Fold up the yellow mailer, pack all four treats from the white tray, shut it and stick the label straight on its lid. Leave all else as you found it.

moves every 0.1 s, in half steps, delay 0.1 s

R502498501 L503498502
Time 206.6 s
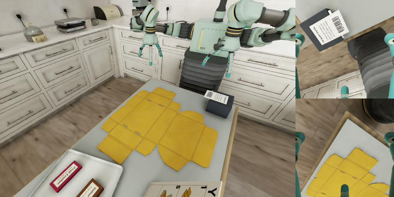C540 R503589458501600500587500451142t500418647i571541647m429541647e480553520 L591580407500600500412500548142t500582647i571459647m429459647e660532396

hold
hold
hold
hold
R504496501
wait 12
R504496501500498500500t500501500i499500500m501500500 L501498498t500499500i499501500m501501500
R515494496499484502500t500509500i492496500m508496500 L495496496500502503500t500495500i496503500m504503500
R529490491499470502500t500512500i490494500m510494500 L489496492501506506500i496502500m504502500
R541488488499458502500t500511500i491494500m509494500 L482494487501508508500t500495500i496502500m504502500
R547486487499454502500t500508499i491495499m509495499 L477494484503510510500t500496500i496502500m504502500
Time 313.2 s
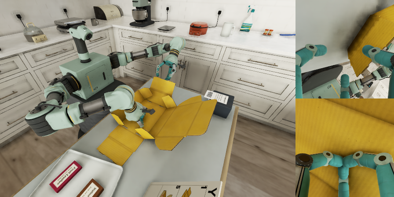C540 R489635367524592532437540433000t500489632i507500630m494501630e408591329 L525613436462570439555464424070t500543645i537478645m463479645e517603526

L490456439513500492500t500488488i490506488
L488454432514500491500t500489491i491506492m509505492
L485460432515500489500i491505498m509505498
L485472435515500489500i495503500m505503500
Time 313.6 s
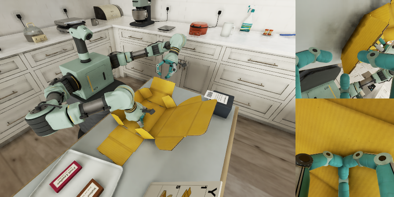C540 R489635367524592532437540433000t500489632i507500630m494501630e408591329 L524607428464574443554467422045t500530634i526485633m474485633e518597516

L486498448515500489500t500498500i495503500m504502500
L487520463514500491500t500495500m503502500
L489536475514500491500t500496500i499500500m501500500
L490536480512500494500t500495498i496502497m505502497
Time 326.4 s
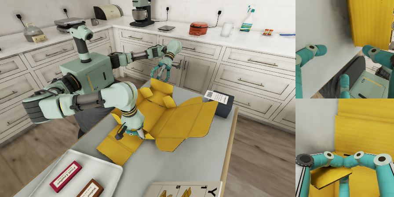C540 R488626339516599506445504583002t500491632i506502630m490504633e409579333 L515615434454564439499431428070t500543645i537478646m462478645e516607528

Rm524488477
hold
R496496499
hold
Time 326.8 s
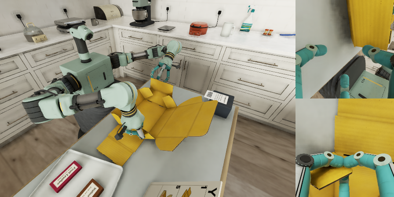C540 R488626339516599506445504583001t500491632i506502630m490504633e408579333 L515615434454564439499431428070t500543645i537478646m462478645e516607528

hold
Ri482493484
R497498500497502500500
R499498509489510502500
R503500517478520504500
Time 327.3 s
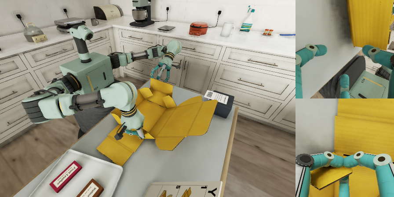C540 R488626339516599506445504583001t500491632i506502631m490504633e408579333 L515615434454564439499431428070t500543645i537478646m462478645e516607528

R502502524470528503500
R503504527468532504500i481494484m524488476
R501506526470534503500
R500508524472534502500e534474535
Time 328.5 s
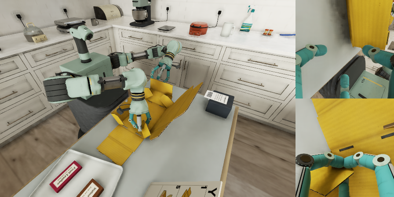C540 R490630348504591460499540591001t500492631i505502631m490504632e422570347 L515615434454564439499431428070t500543645i537478646m462478645e516607528

R491528506498508472500
R492528501502504477500
R496530499502502487500
R498530496t500514489i483490481m524488478
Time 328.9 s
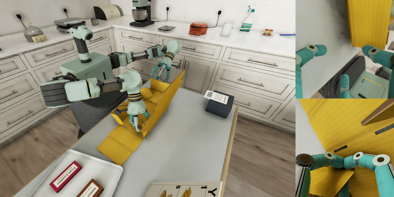C540 R489634349514589456513543590000t500492631i505502631m490504632e419573343 L515615434454564439498431428070t500543645i537478646m462478645e516607528

R499528494
hold
hold
R500528493509500504500 L499508487487506501500
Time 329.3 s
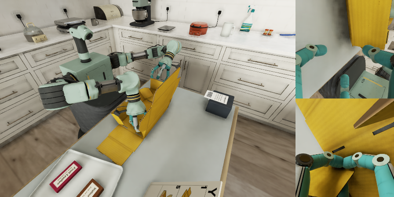C540 R489634349516589457515541590000t500491631i504501630m490503632e418574342 L514615435454564439498430428070t500543645i537478646m462478645e516607528

R500532493519500508500 L496516478476510502500
R499534494525500510500 L490522463472512504500
R499534494526500512500 L480516453478510504500t500502501i502499501m498499501
L470506449488508503500
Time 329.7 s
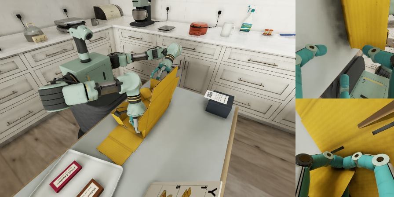C540 R489635350513592464513535593000t500491630i504500630m490503632e418575341 L514617432451558435496424436070t500543645i537478646m462478645e517612528

L466498451t500504501i503498501m497498501
L466492455500504503500
L468490459502502504500t500503500i503499500m498499500
L470492463503504507500t500504500i503498500m497498500
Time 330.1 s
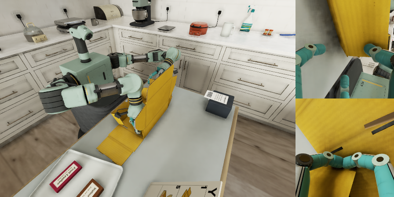C540 R489635350510595471512528595000t500491630i504500630m490503632e419577340 L509618424447553434495420440077t500547647i540477647m460477646e518615523

L473496468503502507500t500505500i504498500m497498500
L477500471503504507500t500507500i504497500m496498500
L476502472t500506500
L477504471502502504500t500508500i504498500m495498500
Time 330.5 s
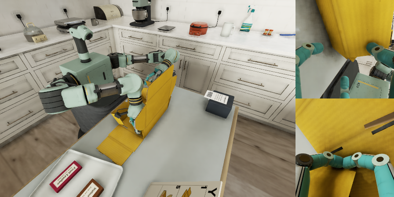C540 R489635350510595471512528595000t500491630i504500630m490503632e419577340 L504617419444552435497421439086t500552647i544475647m457475646e519615518

L477506474t500507500i504498500m496498501
L480508476498498503500t500506500i504498500m496497501
L481512482495496504500t500505500i504498500m496497500
L484512488489492505500t500505500i504498500m496498500
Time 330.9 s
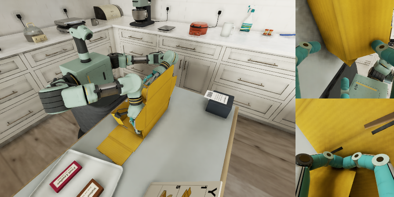C540 R489635350510595471512528595000t500491630i504500630m490503632e419577340 L501618414443551436498421438098t500560647i548472647m452472647e520616514

L486514492485488504500t500505500i504498500m496498500
L486514495483478500500i503498500
L485514497482470497500t500502499i503498500m498498500
L485512497485464494500
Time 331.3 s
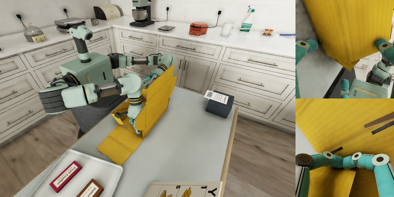C540 R489635350510595471512528595000t500491630i504500630m490503632e418577340 L498620413446545429504417445109t500566647i552470647m448470647e519621517

L484510495485462494500t500496500i500500499m499500500
L486504495487464491500t500489501i494504500m505503500
L487500493489466487500t500483501i486508500m514508500
L490496493493470485500t500476499i475514498m525515497
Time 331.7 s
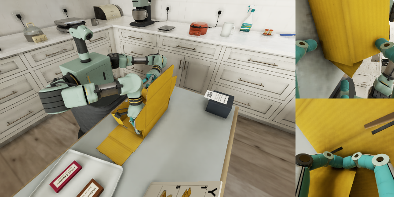C540 R489635350510595471512528595000t500491630i504500630m490503632e418577340 L496622412465540415511412454107t500564646i552470646m447470647e517624526

L493496493495474486500t500472497i469518494m531518494
L495498494497482490500t500506500i509494500m490495500
Lt500517501m479487501
Lt500522500i523487502m474485501
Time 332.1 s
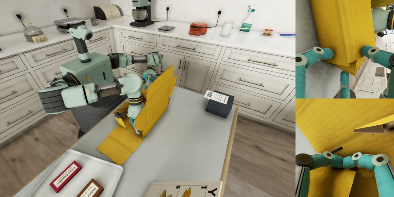C540 R489635350510595471512528595000t500491630i504500630m490503632e419577340 L496621411482538409511409459056t500542646i528484645m471483645e516621529

Lt500513499i510495500m491494499
Lm499500500
Lt500502500
Lt500499500m502501500
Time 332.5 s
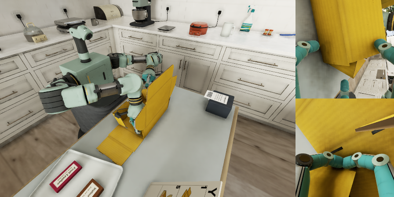C540 R489635350510595471512528595000t500491630i504500630m490503632e419577340 L496621411483538409511409460106t500565646i550471647m448470646e516621529

Lt500497500
L498500496t500496501
Lt500495501
L498500496t500494500
Lt500494500
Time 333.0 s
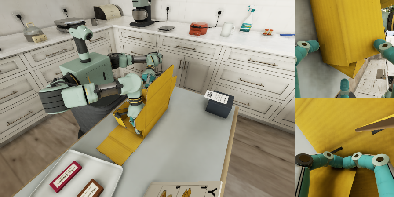C540 R489635350510595471512528595000t500491630i504500630m490503632e419577340 L496621411483538409511409460103t500563646i550471647m450471646e516621529

Lt500494500
hold
Lt500496500
Lt500496500
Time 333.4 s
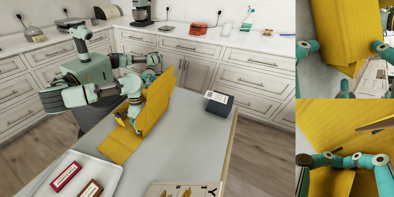C540 R489635350510595471512528595000t500491630i504500630m490503632e419577340 L496621411483538409511409460100t500559646i550471647m450471646e516621529

Lt500499500i498501499m502501500
L499498494501500498500t500494500i493504500m507505500
L500496493504502495500i493504500m508505500
L501492491503502492500t500492500i493504500m508505500
L500492493503502492500t500492500i494503500m507504500
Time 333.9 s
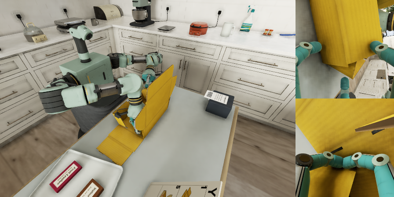C540 R489635350510595471512528595000t500491630i504500630m490503632e419577340 L496621410483539409510409460090t500556646i545474647m455474646e516621528

L500492493503500492500t500492500i495503500m506503500
L500494493505500494500t500491500i494503499m506503499
L500494493505500494500t500491500i494504499m506503499
L500492493504500491500t500499500i499500500m501500500
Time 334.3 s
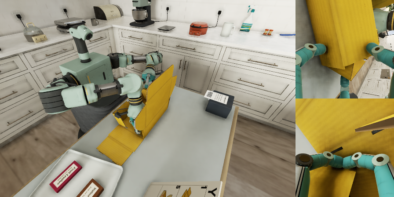C540 R489635350510595471512528595000t500491630i504500630m490503632e419577340 L496620409485541410506409458075t500549646i539478646m463478646e517619527

L501492491504500491500t500497500i494503500m507504499
L501492491504500491500
L501492491504502491500t500495500i493504498m508505496
L503492490504504488500t500495499i495504497m505504496
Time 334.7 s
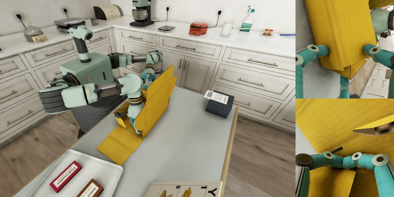C540 R489635350510595471512528595000t500491630i504500630m490503632e419577340 L496619408487544411502410456067t500545647i534479646m466480646e518617525

L502494487503506485500t500495499i496504496m504503496
L501494486503508482500m503502497
L501494486504508481500t500497500i499502497m503502497
L502496484505508479500t500497500m503502497
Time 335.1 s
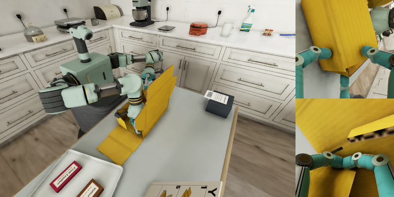C540 R489635350510595471512528595000t500491630i504500630m490503632e419577340 L497618407488546412493411454057t500541646i529482643m470482642e518614523

L502496484505508479500
L502496484504508481500i498502498m503502497
L501496488502506487500
hold
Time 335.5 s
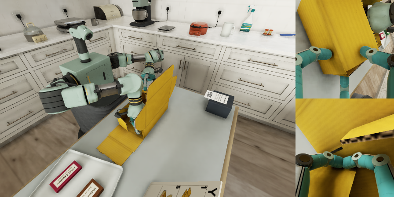C540 R489635350510595471512528595000t500491630i504500630m490503632e419577340 L497618405489550414481414452055t500538646i528482641m471483639e519611519

L500498493500502497500i499504499m504502499
hold
hold
Li500504500
L496502492505500494500
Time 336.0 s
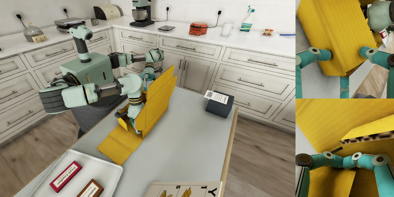C540 R489635350510595471512528595000t500491630i504500630m490503632e419577340 L497618405490551415477415452055t500538646i528481640m470482639e519610519

L495506489515496483500
L493508485523492475500
R496528495502500501500 L495508484530486472500m504500499
L493506485533482472500
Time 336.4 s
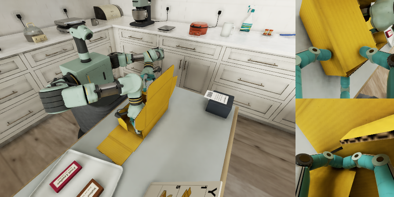C540 R489635350510595471512528595000t500491630i504500630m490503632e419577340 L497618404495557418473420447054t500538646i528482639m470484638e519606516

L495506486534480473500
L495506486534478473500m504498500
L495504489533476475500
L497504490533476475500
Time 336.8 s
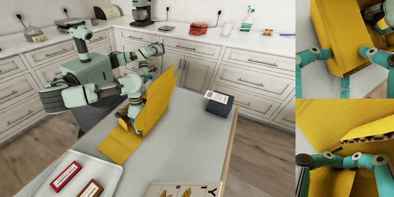C540 R489635350510595471512528595000t500491630i504500630m490503632e419577340 L497620403513570430468436430054t500538646i529482640m471484638e518592506

L497504490533476475500
L499504492534476473500
L499504492534476473500
L499506494534478480500
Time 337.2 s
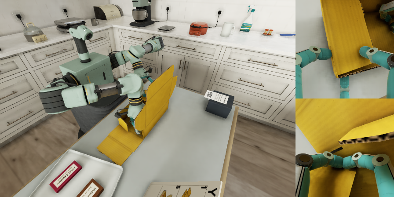C540 R489635350510595471512528595000t500491630i504500630m490503632e419577340 L497620403532579447471455415054t500538646i529483640m471483638e513578493

L499508494532486496500i498501500
L501512496529492511500
L504514495525498523500i498501499
L502512497520502524500m501500500
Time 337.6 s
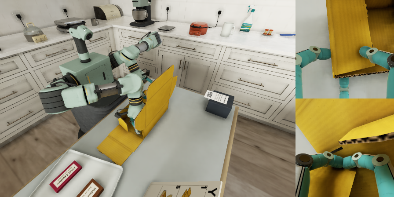C540 R489635350510595471512527595000t500491630i504500630m490503632e419577340 L497621402541585466477473406053t500538646i529483640m472482638e507570483

Lt500499500m500501500
hold
hold
L498504499502500501500
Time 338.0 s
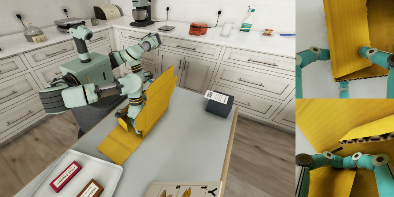C540 R489635350510595471512527595000t500491630i504500630m490503632e419577340 L497622402531591473479479405052t500537646i528483639m473483638e508571482

hold
L498506499502498504500
L500508500506496512500t500499499i499501500
L500512500512492521500
L499516502516490529500m501502499
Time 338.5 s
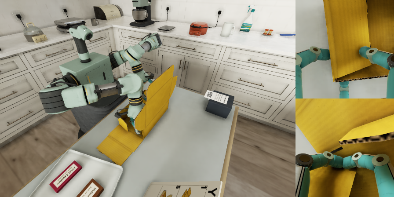C540 R489635350510595471512527595000t500491630i504500630m490503632e419577340 L497623403528592474481479404052t500537645i528483639m473483638e508571481

L498518503518488533500
L496516505517486532500i499501499
L498514506514486528500t500499499i498502497m502501497
L498510503509490519500t500498497i498502496m502501496
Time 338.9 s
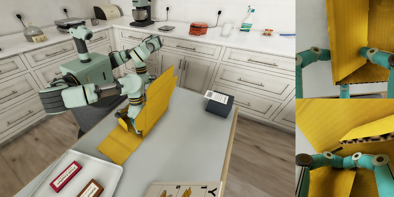C540 R489635350510595471512527595000t500491630i504500630m490503632e419577340 L496625403513598484491485401050t500537644i527484639m474485637e509574479

Lt500497497i498501497
L499504502502498504500t500495496i497502494m503502495
L499502502t500494495
Lt500493493i495502495m504503497
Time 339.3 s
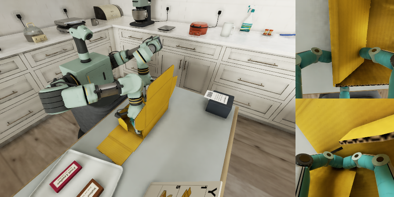C540 R489635350510595471512527595000t500491630i504500630m490503632e419577340 L496626404508599487495488401044t500536641i524486634m477487632e509575478

Lt500494493i497502498
Li497502499m502501500
Li496503499m502501500
L498500499500496500500t500497498i495503498m502501500
L498502499500484503500t500496498i494504498m503502499
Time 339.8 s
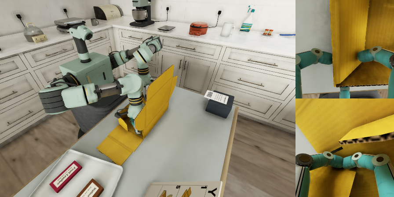C540 R489635350510595471512527595000t500491630i504500630m490503632e419577340 L496626404507599488495488401038t500532634i523486632m480489630e509575478

L498506496499470504500i493504497m504502498
L498508496498458506500t500496498m505502498
L498510496497454508500i492505496m505503497
L498510496495456506500t500496499i492505496m505504497
